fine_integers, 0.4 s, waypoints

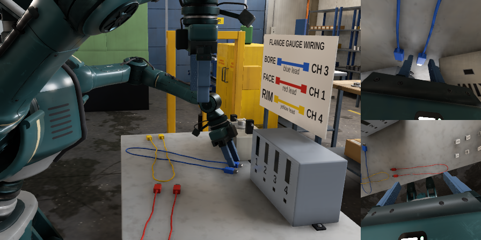R 406 -96 330, 0 0 -100, 0 -100 0, 110. L 579 295 21, 36 -22 -90, 52 86 0, 40. Base. Camera 323 -726 440, 7 96 -26, 100 -7 1
40580,-9569,32982,31414,-22,3,11000,57887,29496,2121,7271,26123,-1694,3991,0,0,0

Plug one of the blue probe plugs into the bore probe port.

40572,-9567,33017,31418,-24,8,11000,57931,29512,1735,7270,26111,-1695,3991,-1,0,0
